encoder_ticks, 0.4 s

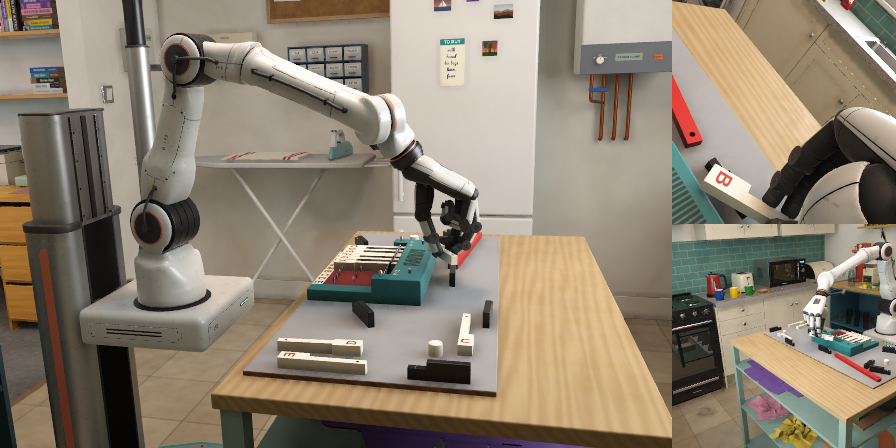R joints 8 10 102 19 45 -64, 668 -1 98, 1 -1 -100, 91 40 0, 8, tips 21 51 177, 33 80 179, 9 81 178, -14 58 82, -30 58 74. Torso joints 409. Base. Camera 766 -1240 434, -24 94 -22, 97 24 -3
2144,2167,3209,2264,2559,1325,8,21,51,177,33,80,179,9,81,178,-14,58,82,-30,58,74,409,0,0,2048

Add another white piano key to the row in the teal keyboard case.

2209,2157,3218,2294,2835,843,0,22,63,173,32,74,177,8,77,176,-15,60,80,-31,59,73,409,0,0,2048
